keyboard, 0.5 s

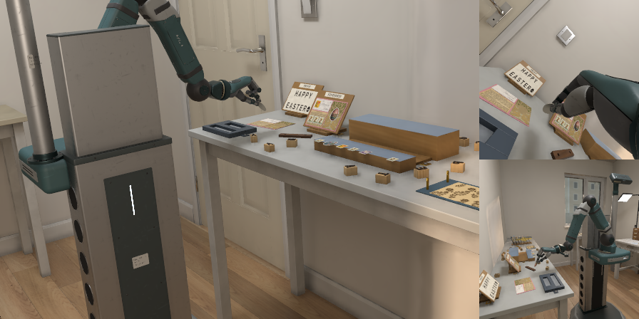R 28 372 1945, 56 74 37, 62 -67 41, 0, tips 15 41 125, 16 52 126, 7 44 66. Base. Camera 1283, -2 28 96, 100 8 0

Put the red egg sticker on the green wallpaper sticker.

B 24 0 0.0
